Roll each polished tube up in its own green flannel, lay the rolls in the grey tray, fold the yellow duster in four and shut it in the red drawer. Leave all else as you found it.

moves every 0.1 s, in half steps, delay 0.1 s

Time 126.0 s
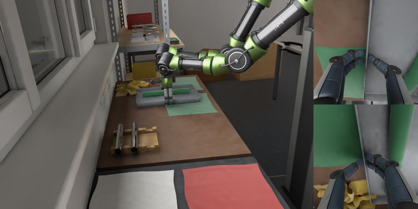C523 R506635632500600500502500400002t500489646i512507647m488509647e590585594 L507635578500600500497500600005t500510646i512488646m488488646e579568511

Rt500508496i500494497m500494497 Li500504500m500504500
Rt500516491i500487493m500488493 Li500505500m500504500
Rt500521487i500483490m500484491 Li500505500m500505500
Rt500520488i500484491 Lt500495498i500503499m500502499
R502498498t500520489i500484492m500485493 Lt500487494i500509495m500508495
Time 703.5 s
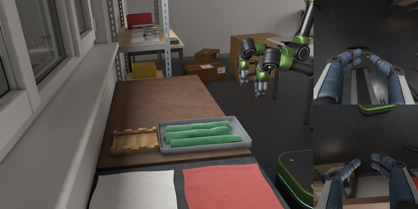C523 R622635633500600500500500400024t500479646i512520646m488520647e702597640 L624629576499598521500479598018t500518645i512483647m488483647e708598539

R500440500e498440500 L502440500e498440500
R500440500e498440500 L500440500e498440500
R502446500e500440500 L502446500e500440500
R502456500e502446500 L502458500e502446500
hold
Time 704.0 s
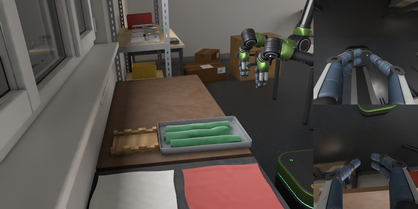C523 R621624633500600500500500400024t500479646i512520646m488520647e702586640 L623618576499598521500479598018t500518645i512483647m488483647e708586539

L502488500
hold
hold
hold
hold
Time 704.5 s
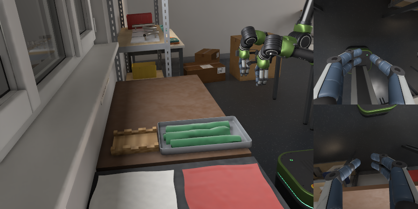C523 R621622633500600500500500400024t500479646i512520646m488520647e703584640 L623617576499598521500479598018t500518645i512483647m488483647e708584539

hold
B502502500
B506507500
B511513500
B516519500
B520525500
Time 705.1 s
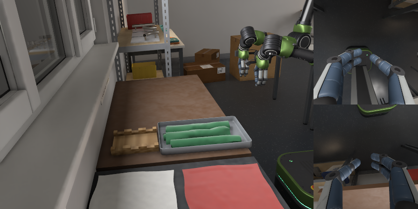C523 R618622629500600500500500400024t500479646i512520646m488520647e698584635 L620617571499598521500479598018t500518645i512483647m488483647e704584534

B525530500
B529535499
B533540499
R502500500 B537544499
B540547500
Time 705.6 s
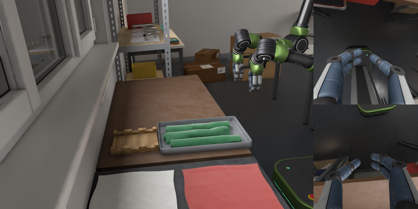C523 R603622609500600500500500400024t500479646i512520646m488520647e684584616 L605617552499598521500479598018t500518645i512483647m488483647e689584514

B542550500
B544553500
B546555499
B547557499
B547557500
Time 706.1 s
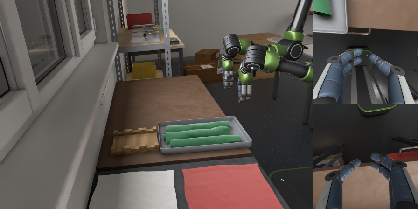C523 R581622580500600500500500400024t500479646i512520646m488520647e662584587 L582617523500598521500479598018t500518645i512483647m488483647e667584485

B547557500
B547556499
B546555499
B544553500
B542550500
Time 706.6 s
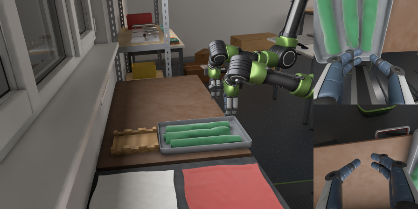C523 R555622547500600500500500400024t500479646i512520646m488520647e639584557 L557617489500598521500479598018t500518645i512483647m488483647e644584455

B539547499
B536543499
B533539500
B529534500
B524530500
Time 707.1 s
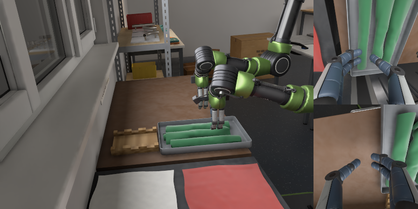C523 R538622525500600500500500400024t500479646i512520646m488520647e621584534 L540617468500598521500479598018t500518645i512483647m488483647e626584432

B520524500
B516518500
B510512500
B505507500
hold
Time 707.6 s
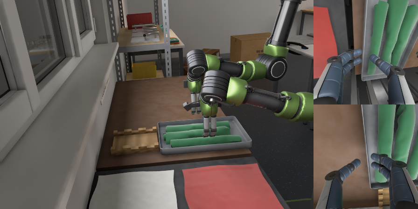C523 R533622518500600500500500400024t500479646i512520646m488520647e614584525 L534617460500598521500479598018t500518645i512483647m488483647e619584423

hold
hold
hold
hold
hold
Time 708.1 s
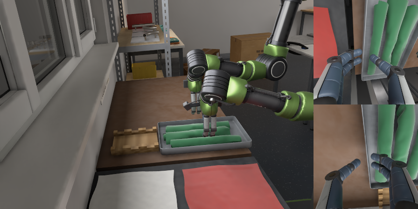C523 R533622518500600500500500400024t500479646i512520646m488520647e614584525 L534617461500598521500479598018t500518645i512483647m488483647e619584423

hold
hold
R502502500 L502504502
R502506500 L502512502
R504514500 L500526502
